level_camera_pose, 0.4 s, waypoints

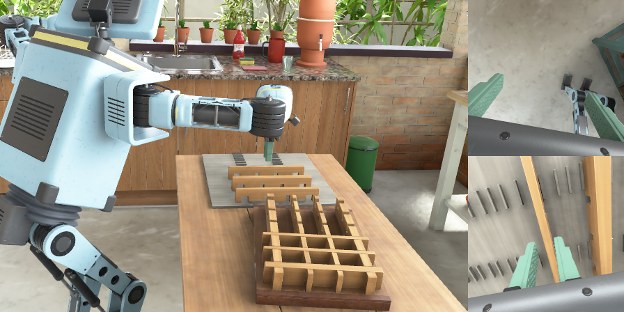R 145 609 1549, 0 100 -1, 13 0 -99, 24. L -539 465 1980, 0 100 0, 77 0 -63, 110. Base. Camera 706, 2 37 93, 100 -5 0
R536652637500600499513500401024 L365616745500600500577500437110 B500500500

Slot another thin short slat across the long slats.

R536670637500600500514500401024
